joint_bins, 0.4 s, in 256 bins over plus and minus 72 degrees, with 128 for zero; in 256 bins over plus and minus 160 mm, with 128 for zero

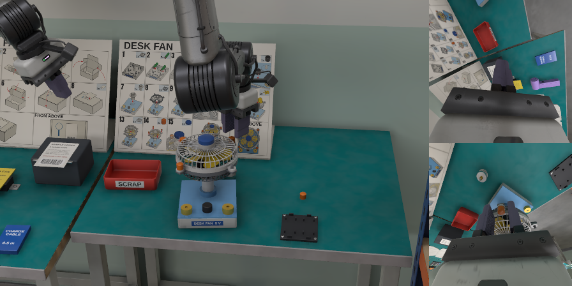R joints -5 18 -45 97 9 -81 37, 257 -109 168, 0 0 -100, 14 -99 0, 28. L joints -28 27 -93 119 -51 -86 13, -90 32 313, 36 -12 -93, -92 -21 -33, 0. Torso joints 730. Base. Camera -536 -1153 873, 50 71 -49, 81 -59 -3

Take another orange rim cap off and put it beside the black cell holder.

128 127 128 123 128 132 127 0 128 128 128 128 128 128 128 0 128 128 128 128
